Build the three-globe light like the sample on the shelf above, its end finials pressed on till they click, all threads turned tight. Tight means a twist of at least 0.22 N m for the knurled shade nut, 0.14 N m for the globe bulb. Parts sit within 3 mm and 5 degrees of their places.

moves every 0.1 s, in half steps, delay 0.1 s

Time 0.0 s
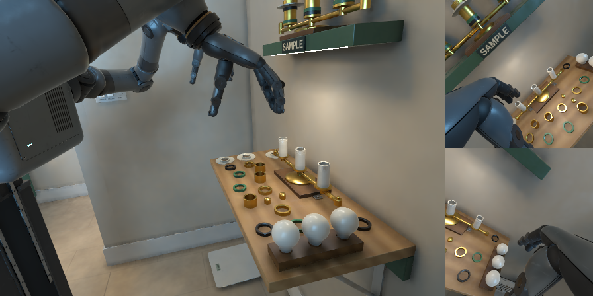C519 R507520367501600500600499500096t517487622i529606624m506607625r482607621e442502293 L488511455500600500400500499096t517513622i529394623m506393625r482393621e411509513

hold
L498500506494504493500
L495500513488512482500
L491500522484518476500
L488500530482520475500
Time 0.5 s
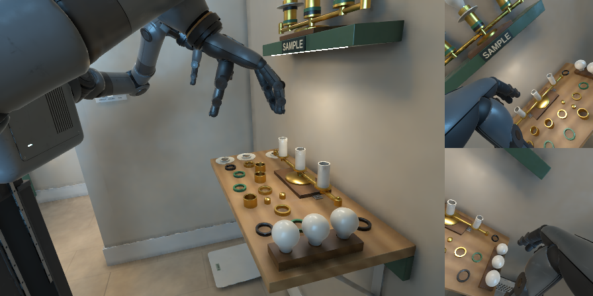C519 R507520367501600500600499500096t517487622i529606624m506607625r482607621e442503293 L487511457511599492401511506096t517513622i529394623m506393625r482393621e403516516

L488500534482518475500
L490500535482518475500
L492500534484518476500
L491500533484518476500
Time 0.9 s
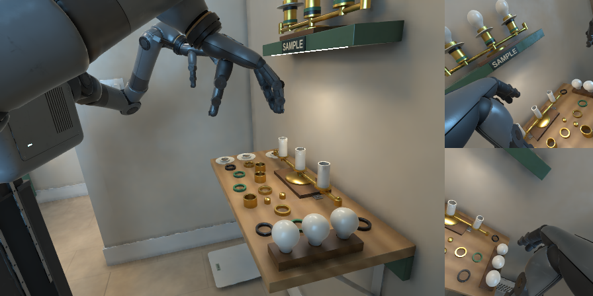C519 R507520367501600500600499500096t517487622i529606624m506607625r482607621e442503293 L486511464525594478406529516096t517513622i529394623m506393625r482393621e394531514

L490502528482518475500
L493502523482516475500
L496502514488512482500
L500500504
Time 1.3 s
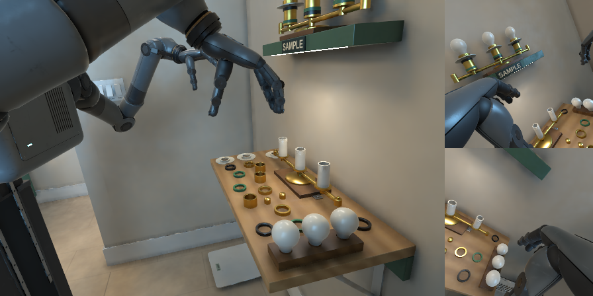C519 R507520367501600500600499500096t517487622i529606624m506607625r482607621e442503293 L484511470538584462415548522096t517513622i529394623m506393625r482393621e387547507

hold
L501500498500500500500
hold
hold
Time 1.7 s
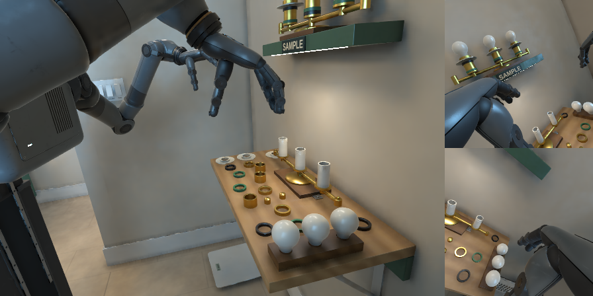C519 R507520367501600500600499500096t517487622i529606624m506607625r482607621e442503293 L485512470539583461417550523096t517513622i529394623m506393625r482393621e386549505

R499500497
R500506489
R504512476503502497500
R504520460506504496500
R500530444508504497500
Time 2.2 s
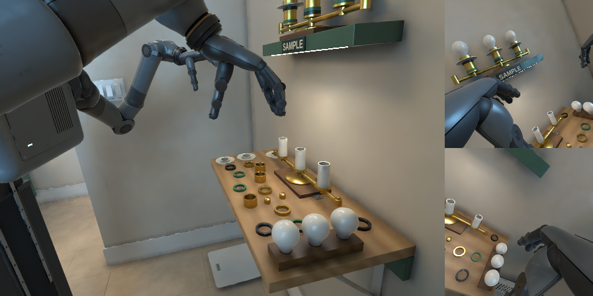C519 R507522364502600502600498499096t517487622i529606623m506607625r482607621e438504288 L485512470539583461416550523096t517513622i529394623m506393625r482393621e386549505

R495536433508504497500e442506441
R490542424507504494500e428496438
R482546419505506493500
R471548419504504495500
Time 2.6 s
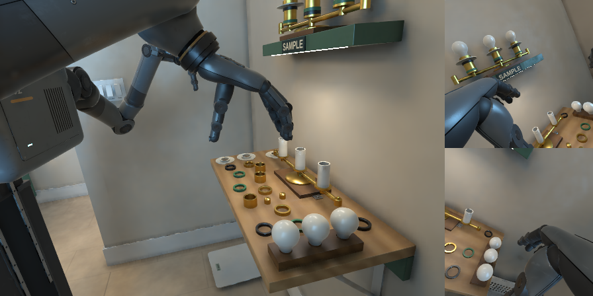C519 R506529351506600506600495496096t517487622i529606623m506607625r482607621e428505279 L485512470539583461417550523096t517513622i529394623m506393625r482393621e386549505

R461550423502502496500
R452548428500500496500
R446548438496498498500
R438548452496496500500
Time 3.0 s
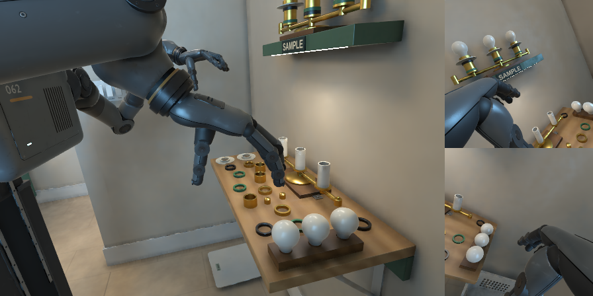C519 R496542332510599507599490495096t517487622i529606623m506607625r482607621e401496266 L485512470539583461417550523096t517513622i529394623m506393625r482393621e386549505

R435546464495494502500 L499500502
R433544474493494506500
R433542483494492508500
R437538491494492508500
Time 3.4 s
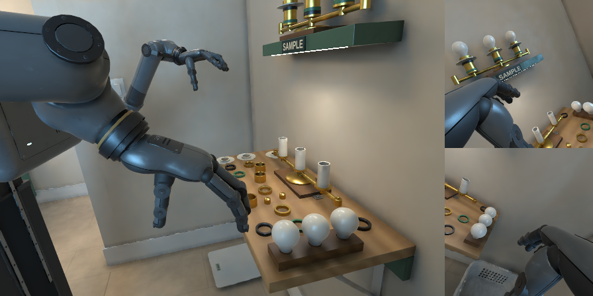C519 R484551325508600503600492499096t517487622i529606623m506607625r482607621e390484267 L484511470539583461417550523096t517513622i529394623m506393625r482393621e386549505

R445534497497492507500e476448522
R454528500497492507500e484456522
R464520502497494507500e493468517
R480510500
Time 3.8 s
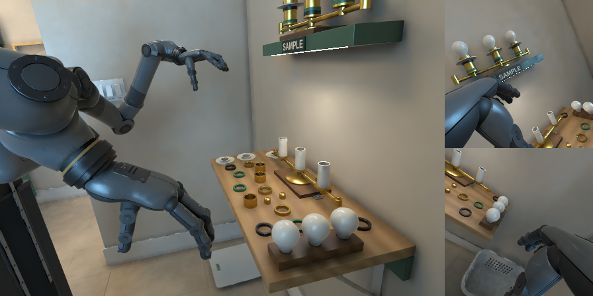C519 R470559325502600500600498506096t517487622i529606623m506607625r482607621e384471272 L484512470539583461416550523096t517513622i529394623m506393625r482393621e386549505

R492506499501500503500
R498502499
hold
hold
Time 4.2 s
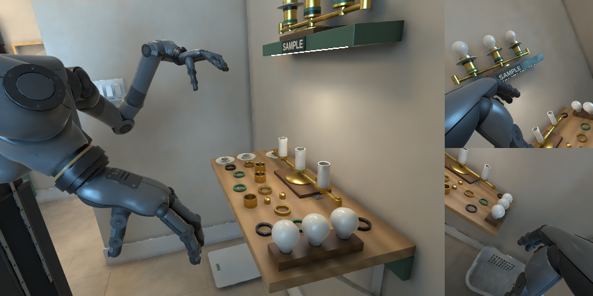C519 R468561324500600500600500507096t517487622i529606623m506607625r482607621e384470272 L484512470539583461417550523096t517513622i529394623m506393625r482393621e386549505

hold
B500500503
B500500512
B500500524
L499500502 B500500536
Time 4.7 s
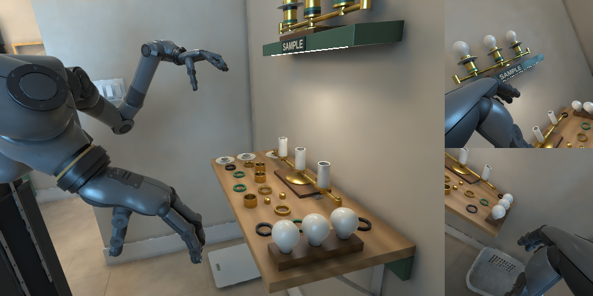C519 R469561326500600500600500508096t517487622i529606623m506607625r482607621e385470273 L484512471539583461416550522096t517513622i529394623m506393625r482393621e385549505

R500498504 B500500544
R500498504500498500500 L498500504 B500500552
B500500560
L497500501 B500500566
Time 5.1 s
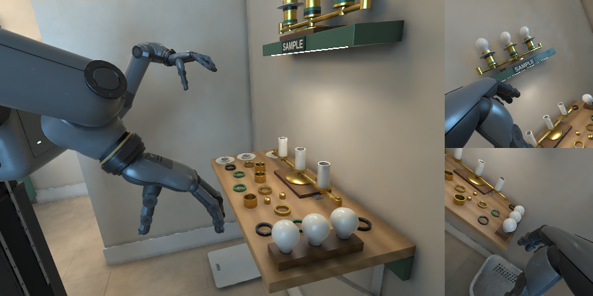C519 R478560343500600500597500524096t517487622i529606623m506607625r482607621e406470279 L470512489545583468414550509096t517513622i529394623m506393625r482393621e364549508

B500500571
R499500502 L499500502 B500500575
B500500578
B500500578
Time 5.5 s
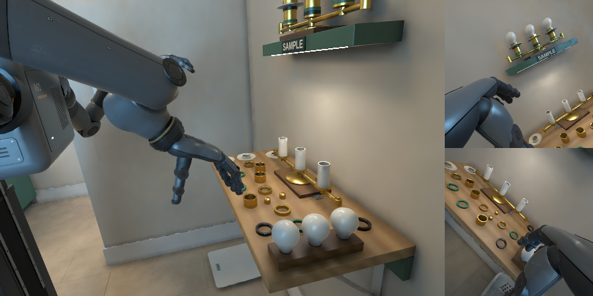C519 R485560366500600500591500542096t517487622i529606623m506607625r482607621e424471287 L449512508550583477414550492096t517513622i529394623m506393625r482393621e344549506

B500500578
B500500576
B500500572
B500500566
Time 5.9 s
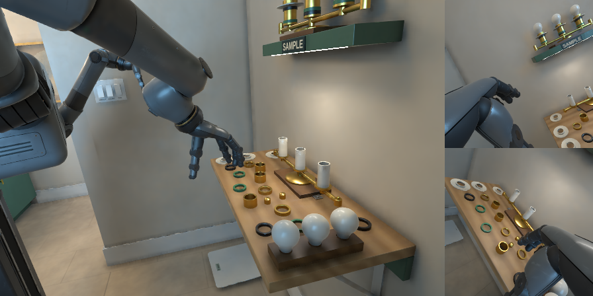C519 R487560396500600500578500562096t517487622i529606623m506607625r482607621e447471305 L419512526554583490418550472096t517513622i529394623m506393625r482393621e318549499

B500500560
B500500552
R501500498 B500500543
B500500533
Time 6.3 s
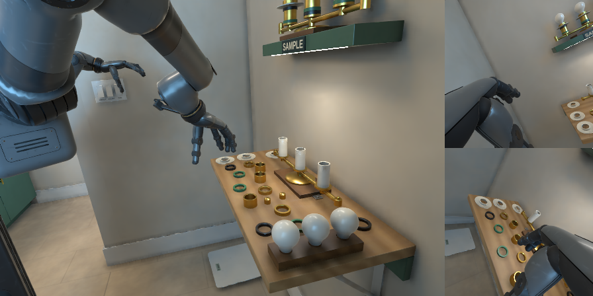C519 R484560420500600500565500576096t517487622i529606623m506607625r482607621e462471323 L393512534555583500425550457096t517513622i529394623m506393625r482393621e298549489

R501500498 L503500499 B500500523
B500500512
R502500496 L503498497
hold
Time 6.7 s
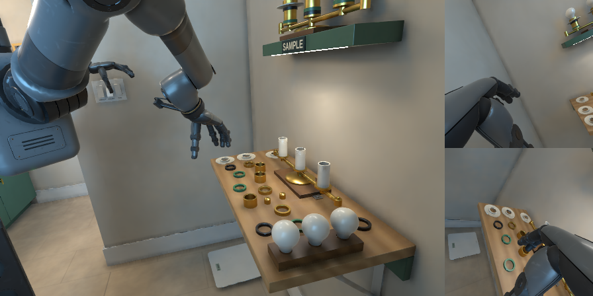C519 R481560429500600500559500581096t517487622i529606623m506607625r482607621e467470331 L382512536555583504428550452096t517513622i529394623m506393625r482393621e291549484

hold
hold
L499500502
hold
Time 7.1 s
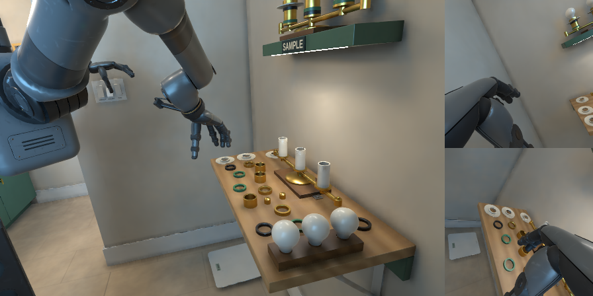C519 R482560428500600500559500581096t517487622i529606623m506607625r482607621e466470331 L382511536555583504428550452096t517513622i529394623m506393625r482393621e291549484

R500500500
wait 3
R499500502
R498500504
hold
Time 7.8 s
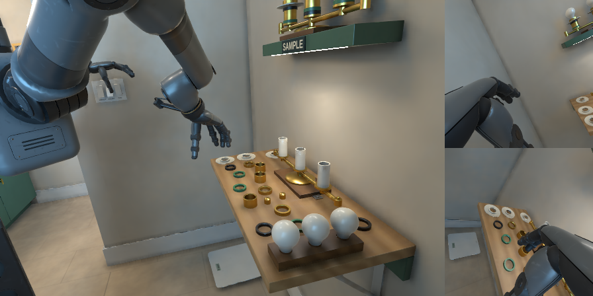C519 R482560428500600500559500581096t517487622i529606623m506607625r482607621e466470331 L382511536555583504428550452096t517513622i529394623m506393625r482393621e291549484

hold
hold
B502500497
B509500487
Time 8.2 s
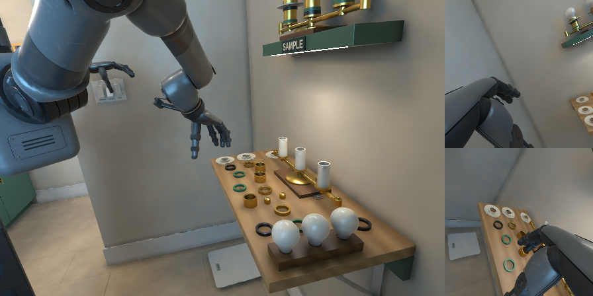C519 R482560429500600500559500580096t517487622i529606623m506607625r482607621e467471331 L382511536555583504428550452096t517513622i529394623m506393625r482393621e292549484

B520500472
L507502503 B530499457
L513504505 B538498446
R506504500 B544497438
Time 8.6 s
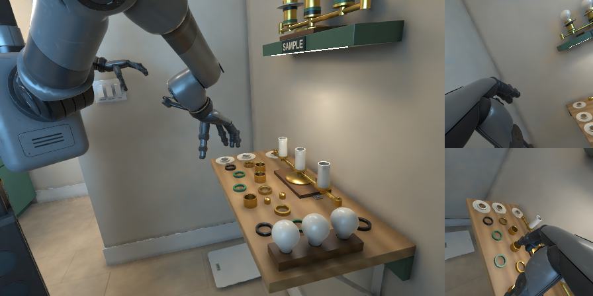C519 R493560423500600500569500573096t517487622i529606623m506607625r482607621e467471327 L408511541555583497423550461096t517513622i529394623m506393625r482393621e311549501

L504500500 B549497433
B552497430
R501500498 B553496429
B551496430
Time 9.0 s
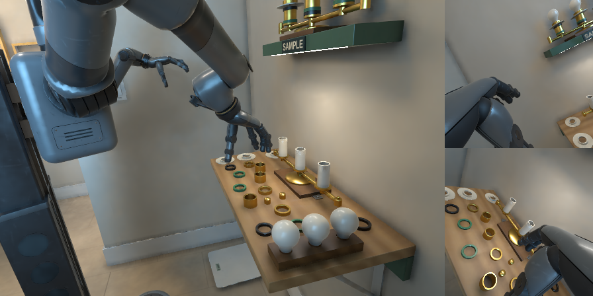C519 R514560410500600500582500557096t517487622i529606623m506607625r482607621e467470322 L455511544554583486416550478096t517513622i529394623m506393625r482393621e353549525

B547497436
L500498496 B541498446
B534498455
B525499466
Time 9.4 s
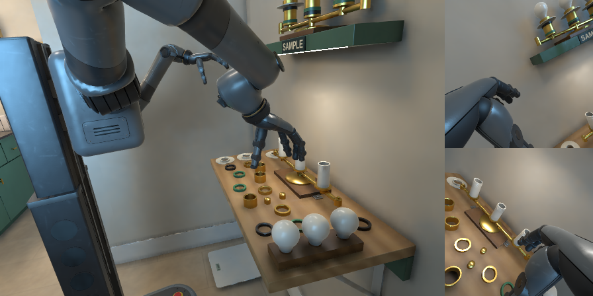C519 R528561395500600500591500541096t517487622i529606623m506607625r482607621e466470317 L495512537550584476413550494096t517513622i529394623m506393625r482393621e390549537

R496498500 B516499480
L493498501
R495496502 L490498502
hold
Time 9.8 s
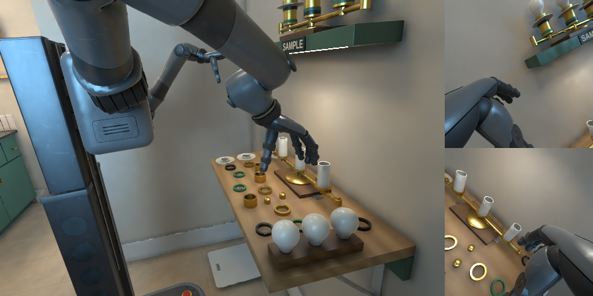C519 R531561392500600500593500538096t517487622i529606623m506607625r482607621e467471317 L503512536549583475413550497096t517513622i529394623m506393625r482393621e398549539

hold
hold
B500500500
hold
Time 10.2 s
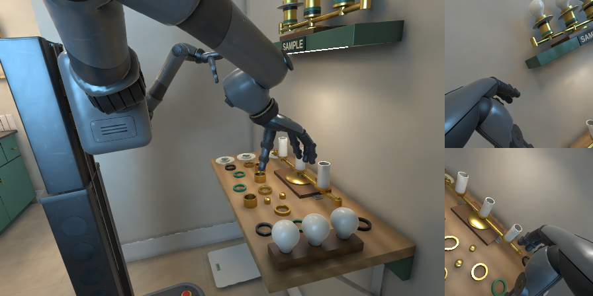C519 R531560393500600500593500538096t517487622i529606623m506607625r482607621e467471317 L502512536549583475413550496096t517513622i529394623m506393625r482393621e397549539

R494500498
R495500496
hold
hold
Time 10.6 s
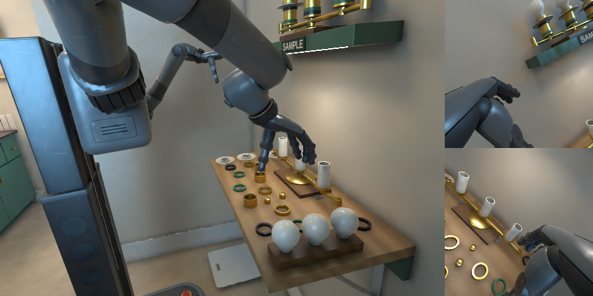C519 R530560392500600500593500538096t517487622i529606623m506607625r482607621e466470317 L502511536549583475414550496096t517513622i529394623m506393625r482393621e397549539

hold
hold
R498496499 L498496499
R498486499e500488500 L500488500e500488500
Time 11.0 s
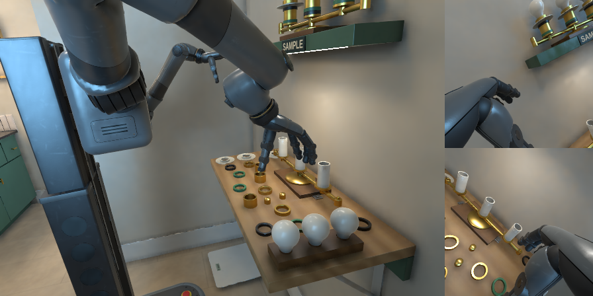C519 R530560392500600500593500538096t517487622i529606623m506607625r482607621e466469317 L502511536549583475413550496096t517513622i529394623m506393625r482393621e397549539

R500472500e503476499 L500472500e500472500
R500460500e502460501 L500458500e500460500
R500450500e497448503 L498448499e503452503
R500448500e496448505 L498448499e503452503
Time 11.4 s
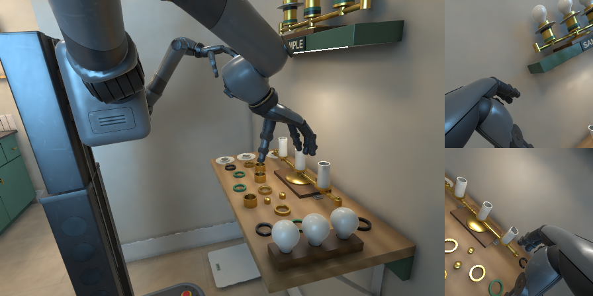C519 R530553392500600500593500538096t517487622i529606623m506607625r482607621e466464317 L502504536549583475413550496096t517513622i529394623m506393625r482393621e398543539

R500452500e497454501 L499454502e501456503
R500458500e500458500 L502460501e500458500
R500458500e500458500 L500458500e500458500
R500460500e500460500 L500460500e498460499
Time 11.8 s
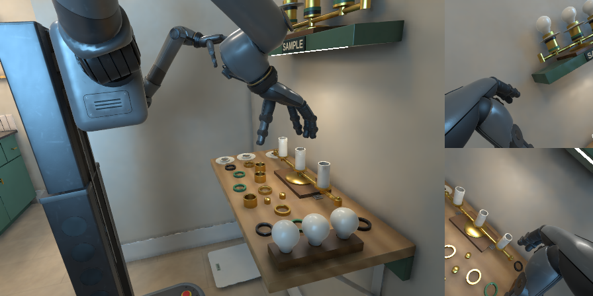C519 R530543392500600500593500538096t517487622i529606623m506607625r482607621e465453318 L502494536549583475413550496096t517513622i529394623m506393625r482393621e398533540

R500462500e503464499 L500464500e499462497
R500472500e509472495 L500472500e496466494
R500486500e507486494 L500486500e496480494
hold
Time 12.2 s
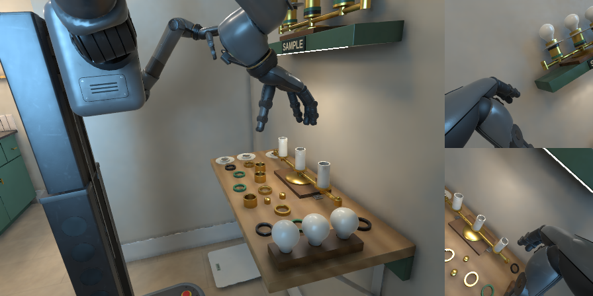C519 R530535392500600500593500538096t517487622i529606623m506607625r482607621e466445317 L502486536549583475413550496096t517513622i529394623m506393625r482393621e397525539

hold
L500498500
hold
R498500499
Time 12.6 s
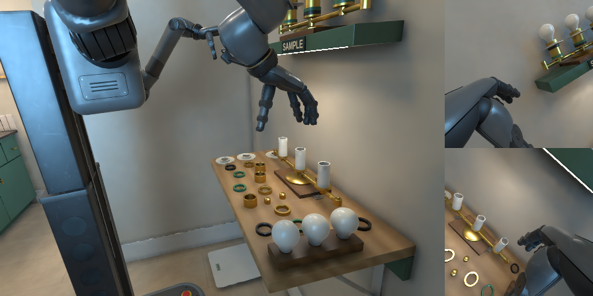C519 R530535392500600500593500538096t517487622i529606623m506607625r482607621e466445317 L502487536549583475413550496096t517513622i529394623m506393625r482393621e397524539

R494510510500494500500 L500514496502500505500
R486522524500486500500 L503536493506502511500
R478538538500482500500 L506558490509504515500
R471550549498482499500 L507576488509504515500
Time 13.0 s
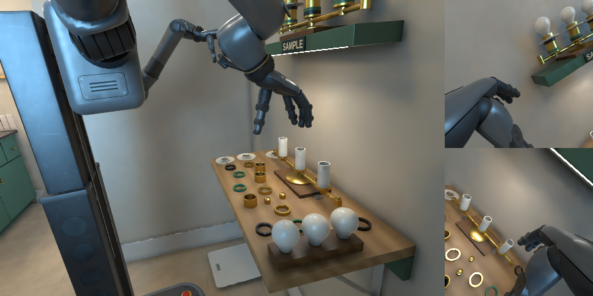C519 R527540397500600500589500546096t517487622i529606623m506607625r482607621e470454314 L502494535543588477410544500096t517513622i529394623m506393625r482393621e395524539

R465554557498480499500 L507588488509502515500
R461558562500480500500 L509592489507502514500
R462558564500482500500 L507592488507504514500
R462558564500482500500 L505596487509502515500
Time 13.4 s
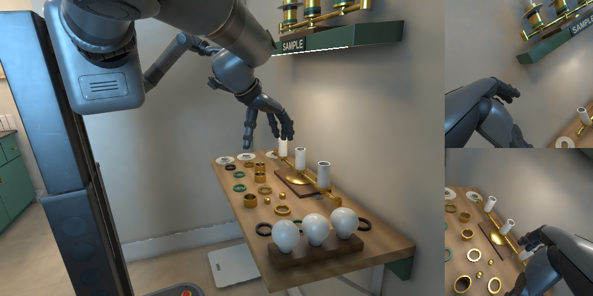C519 R521552408500600500582500557096t517487622i529606623m506607625r482607621e477476311 L503512532534592482406535503096t517513622i529394623m506393625r482393621e392525536

R465554559501480498500 L504594484509502515500
R467550553501480498500 L502594479509504515500
R471542544500482500500 L500592478509504515500
R478530532500482500500 L500592478507502514500
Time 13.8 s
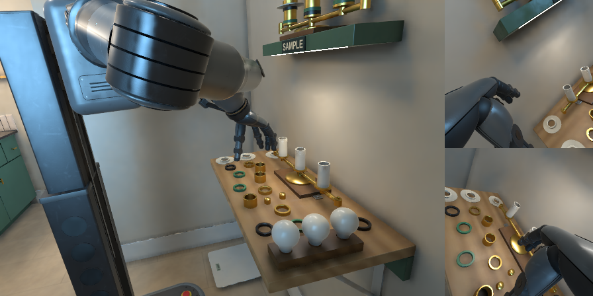C519 R513565422500600499572500569096t517487622i529606623m506607625r482607621e483501318 L504536528521597488403522508096t517513622i529394623m506393625r482393621e388527534

R489518517500488500500 L501592481508502512500
L503592482510502513500
L502588484509502515500
R500498500 L504580484509504515500
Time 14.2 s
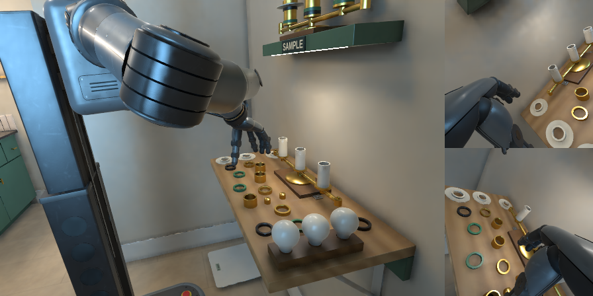C519 R512567425501600499568500573096t517487622i529606623m506607625r482607621e484503320 L504554525511599494401512511096t517513622i529394623m506393625r482393621e388529532

L505564487509504515500
L504548491507502514500
L502528496505502509500
hold
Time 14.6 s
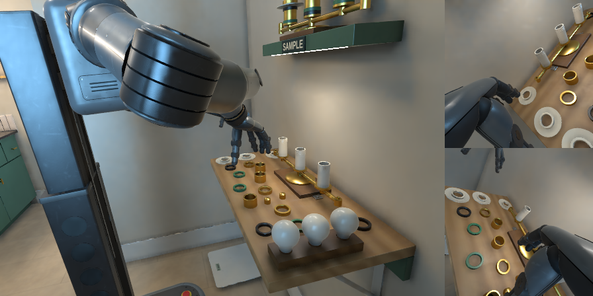C519 R512567425500600499568500573096t517487622i529606623m506607625r482607621e484503320 L504568522500600500401500514096t517513622i529394623m506393625r482393621e392531532

hold
hold
hold
R500500500
R494500504503500503500
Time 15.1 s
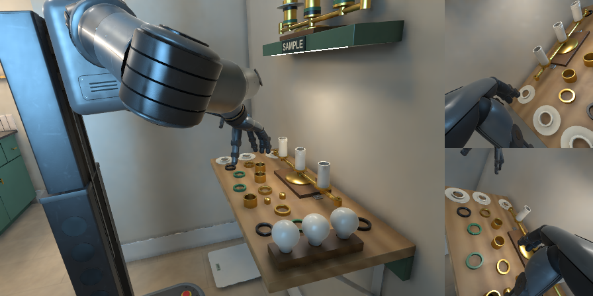C519 R512567425500600499568500573096t517487622i529606623m506607625r482607621e484503320 L504568522500600500401500514096t517513622i529394623m506393625r482393621e392531532

R481500509509502510500
R468500515514506519500
R454498522520508526500
R444492531525512534500e491506496
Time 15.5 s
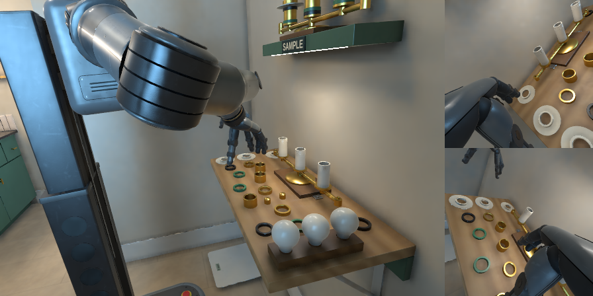C519 R507567427493600505570501572096t517487622i529606623m506607625r482607621e483504319 L504568522500600500401500514096t517513622i529394623m506393625r482393621e392531532

R434484538532516544500e489506495
R430474542537520552500e485508494
R427462545539526562500e482510492
R433448546541534569500e477512493
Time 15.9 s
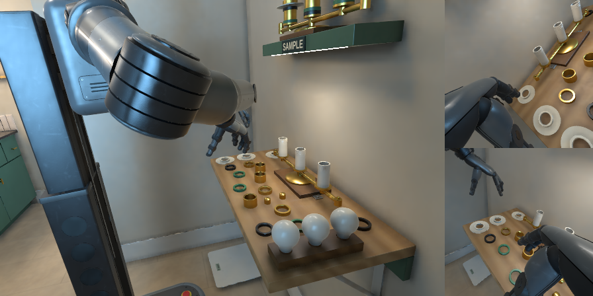C519 R493563436464588531576509564096t517487622i529606623m506607625r482607621e480506318 L504568522500600500401500514096t517513622i529394623m506393625r482393621e392531532

R446434547544540577500e473514491
R464424544547546585500e472512490
R492422536547554591500e470512490
R520426524543560598500e468512489
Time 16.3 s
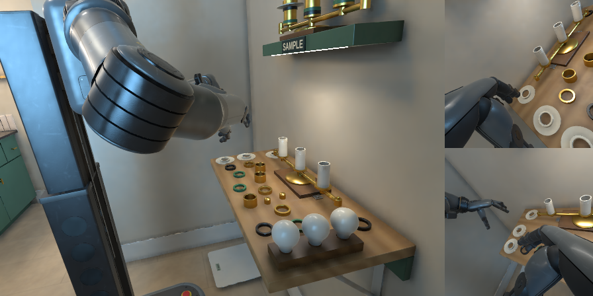C519 R480545449441534574580541545096t517487622i529606623m506607625r482607621e473509316 L504568522500600500401500514096t517513622i529394623m506393625r482393621e392531532

R550434510543568605500e465514490
R581446499544574614500e470516494
R600458494547572617500e483520504
R604470494545564614500e497524512
